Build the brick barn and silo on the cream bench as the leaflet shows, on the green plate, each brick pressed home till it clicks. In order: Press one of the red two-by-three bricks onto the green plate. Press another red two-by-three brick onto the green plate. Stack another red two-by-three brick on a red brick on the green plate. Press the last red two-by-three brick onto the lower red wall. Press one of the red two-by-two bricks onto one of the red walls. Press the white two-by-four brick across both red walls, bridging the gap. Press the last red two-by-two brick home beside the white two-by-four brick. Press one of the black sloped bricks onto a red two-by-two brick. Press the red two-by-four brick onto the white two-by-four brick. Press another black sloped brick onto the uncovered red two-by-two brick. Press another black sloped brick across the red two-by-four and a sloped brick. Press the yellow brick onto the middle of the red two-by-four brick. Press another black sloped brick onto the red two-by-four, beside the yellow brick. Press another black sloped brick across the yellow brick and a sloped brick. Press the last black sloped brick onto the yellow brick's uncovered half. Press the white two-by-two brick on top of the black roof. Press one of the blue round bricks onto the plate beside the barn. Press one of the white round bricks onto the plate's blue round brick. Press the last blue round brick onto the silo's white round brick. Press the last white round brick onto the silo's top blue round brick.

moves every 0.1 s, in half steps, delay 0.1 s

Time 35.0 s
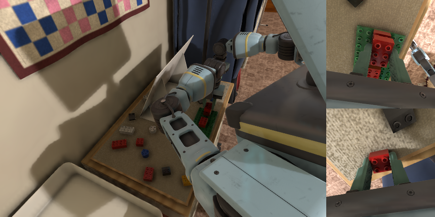C544 R569666470499600499425500566031e626590422 L546657406500600500590500457031e498604345

hold
L498506501
L496510500
L498508501
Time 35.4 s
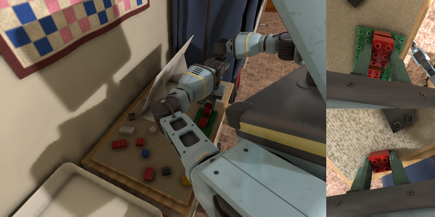C544 R569666470499600499425500566031e626590422 L546658406500600500590500457031e498604345

L501504502501500502500
L500506504
L495508504
L496516502
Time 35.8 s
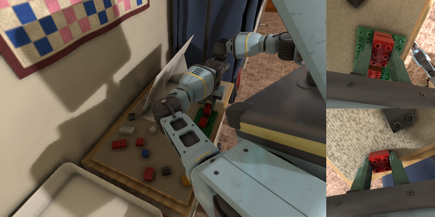C544 R569666470499600499425500566031e626590422 L546658406499600500590501457031e498604345

L500522500
L500528500
L500530500
L500530500
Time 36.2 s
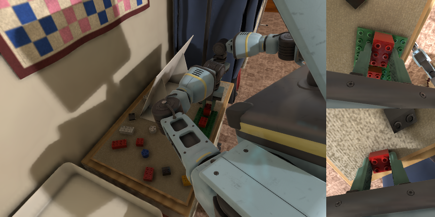C544 R569666470499600499425500566031e626590422 L546659406499600501590501457031e499605345

hold
hold
L499516498
L500506500497500499512
L500502500
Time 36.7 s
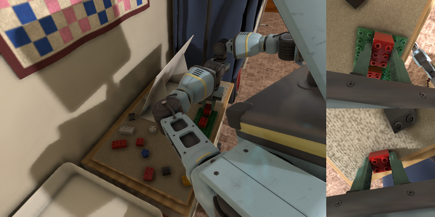C544 R569666470499600499425500566031e626591422 L546659406499600501590501457031e499605345

L500498500500500500500
hold
L499496498
L498484495
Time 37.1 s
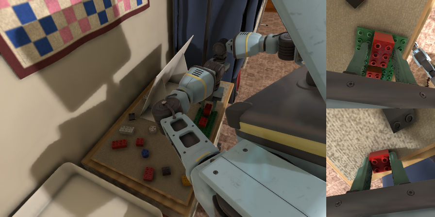C544 R569666470499600499425500566031e626590422 L546660406499600500590501457043e499606345

L492468486
L472458458500498500500e447482480
L453456429500496500504
L434468411500494500500
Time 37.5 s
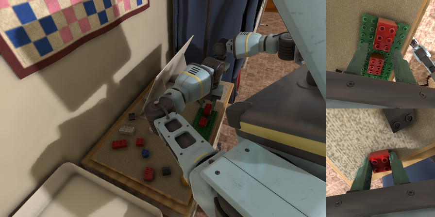C544 R569666470499600499425500566031e626590422 L542653400499600500591501458045e493603343

L422480406500492500500
L417492404497492499500
L413498403497492499500e411502411
L412504406498492501500e416500402
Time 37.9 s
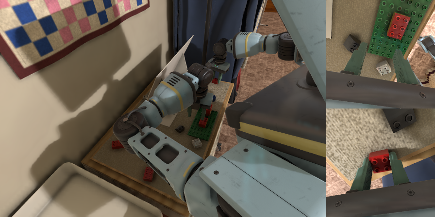C544 R569666470499600499425500566031e626590422 L525649380500600500593500463047e473604329

L412508406500490500500e425500393
L412512406497490499500
L410516407497490499500
L411518409498490501500
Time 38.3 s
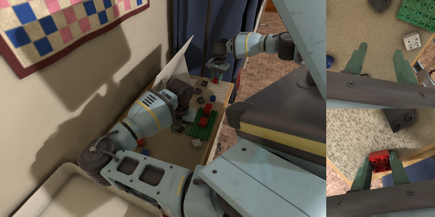C544 R569666470499600499425500566031e626590422 L506650360500600500595500470047e456604307

L413520410500490500500
L415522409500490500500
L419524409498490501500e483474370
L430522418498492501500
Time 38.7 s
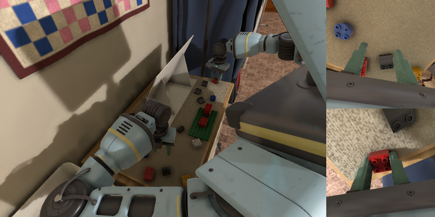C544 R569666470499600499425500566031e626590422 L487655341500600500597500477047e447603278

L445518431500494500500
L464514450500496500500
L480508470498496501500
L490504487
